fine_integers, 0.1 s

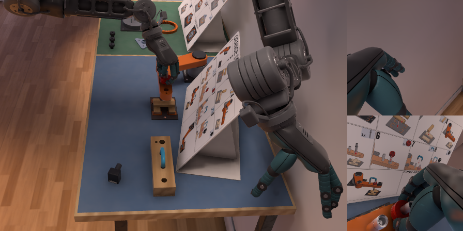R -79 90 898, -1 -1 -100, 80 60 -1, 28, tips 16 24 124, 24 67 125, 6 67 125, -10 42 57. L 585 241 1116, 26 -9 -96, -37 -93 -1, 96, tips 15 12 123, 21 -106 124, 4 -106 125, -13 -107 122. Camera 957 -28 1628, -75 11 -65, 9 99 7
-7947,9015,89754,-14024,-28049,184,2793,1580,2443,12442,2372,6737,12516,559,6737,12514,-976,4173,5684,58523,24067,111552,30134,-5813,4276,9600,1505,1197,12309,2111,-10564,12424,396,-10618,12530,-1256,-10691,12154

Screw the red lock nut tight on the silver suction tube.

-7855,8937,89753,-15756,-27222,68,1288,1625,4292,11915,2214,5716,12238,637,5871,12191,-973,4149,5694,58560,24025,111580,30146,-5812,4291,9600,1503,1195,12310,2112,-10562,12425,396,-10616,12531,-1257,-10692,12153
